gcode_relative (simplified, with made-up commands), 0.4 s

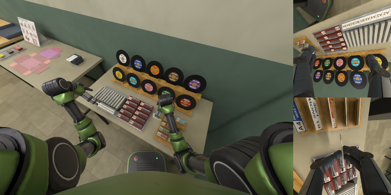R 426 -99 133, -25 24 -94, -82 46 34, 0, tips 0 -8 145, 12 8 147, -12 8 147. L 502 362 315, 16 -42 -89, 82 56 -12, 126, tips 0 75 145, 12 -74 147, -12 -74 147. Base. Camera 104 0 878, 56 -1 -83, -2 -100 0

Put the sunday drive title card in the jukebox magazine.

T1 G91 G1 X20.0 Y89.4 Z-10.9 A1.3 B2.5 C0.7 S0.0
T2 G91 G1 X0.0 Y0.3 Z-0.1
